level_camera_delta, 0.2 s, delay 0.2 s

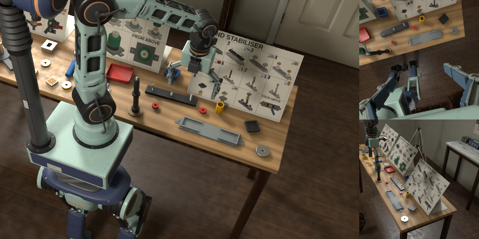R 156 1078 1005, 0 100 0, 95 0 -33, 138. Base. Camera 1425, 8 77 63, 99 -11 0

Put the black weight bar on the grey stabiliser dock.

R493542548500521500452 B500500500
